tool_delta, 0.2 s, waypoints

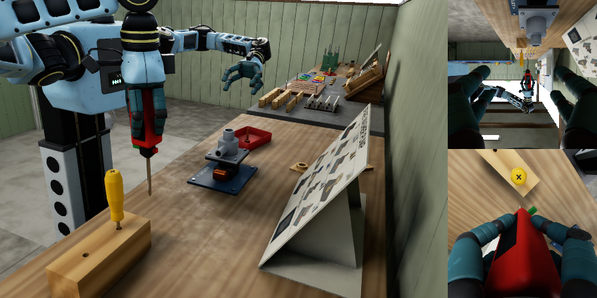R -128 199 558, 1 100 5, -35 -4 93, 16, tips 21 -15 128, 19 17 130, -19 16 130, -19 -17 130. L 61 228 1072, -37 42 -83, 91 -1 -41, 80, tips 19 48 131, 19 -48 131, -19 -48 131, -19 47 131. Base. Camera 1326, 2 39 92, 100 -5 0

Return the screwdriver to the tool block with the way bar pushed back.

R539450501501501501486t497528484i502458469m500459470r500543469 L500500500500500500499t500500501m500500500r500500500 B500500500
